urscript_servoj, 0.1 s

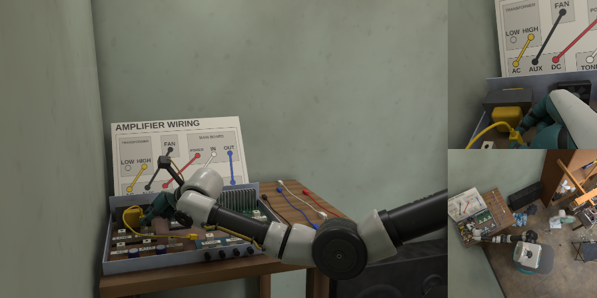R joints 65 -14 50 -35 -51 89, 827 -118 58, 64 37 -67, 53 -85 4, 0, tips 17 36 124, 18 57 125, 6 45 63, -10 43 56, -22 41 51. Torso joints 188. Base. Camera 212 558 440, 48 -85 -22, -87 -49 -2
servoj([1.1329, -0.2411, 0.8800, -0.6029, -0.8882, 1.5563])
rq_move(254)
set_thumb([0.017, 0.036, 0.124])
set_index([0.018, 0.057, 0.125])
set_middle([0.006, 0.045, 0.063])
set_ring([-0.010, 0.043, 0.056])
set_little([-0.022, 0.041, 0.051])
set_torso([0.188])
set_base([0.000, 0.000, 0.0000])

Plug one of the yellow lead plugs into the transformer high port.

servoj([1.1194, -0.2422, 0.8793, -0.6116, -0.8778, 1.5639])
set_thumb([0.018, 0.067, 0.108])
set_index([0.022, 0.026, 0.108])
set_little([-0.021, 0.041, 0.052])
set_base([0.000, 0.000, 0.0002])
